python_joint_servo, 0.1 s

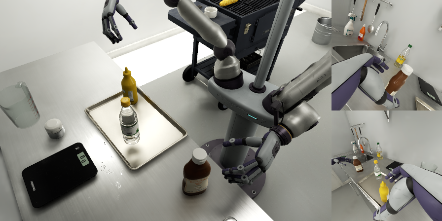R joints 37 26 46 -144 -97 144, 480 -412 277, -16 60 -79, 97 26 0, 96, tips 17 -5 137, 28 108 138, 6 107 138, -17 108 134. L joints -6 17 114 1 -18 49, 619 201 158, 53 -72 -45, -82 -58 -3, 88, tips 17 1 137, 27 -103 138, 5 -104 138, -17 -105 134. Camera 1025 349 768, -49 -49 -72, -70 72 -1
right.servo_j([0.644, 0.459, 0.798, -2.521, -1.692, 2.511])
right.gripper.move(0.096)
right.move_thumb(0.017, -0.005, 0.137)
right.move_index(0.028, 0.108, 0.138)
right.move_middle(0.006, 0.107, 0.138)
right.move_ring(-0.017, 0.108, 0.134)
left.servo_j([-0.108, 0.300, 1.992, 0.014, -0.312, 0.863])
left.gripper.move(0.088)
left.move_thumb(0.017, 0.001, 0.137)
left.move_index(0.027, -0.103, 0.138)
left.move_middle(0.005, -0.104, 0.138)
left.move_ring(-0.017, -0.105, 0.134)

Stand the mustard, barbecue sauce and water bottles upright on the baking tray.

right.move_thumb(0.017, -0.006, 0.137)
right.move_middle(0.005, 0.108, 0.138)
right.move_ring(-0.017, 0.109, 0.133)
left.servo_j([-0.084, 0.338, 2.006, -0.025, -0.407, 0.957])
left.move_ring(-0.017, -0.104, 0.134)
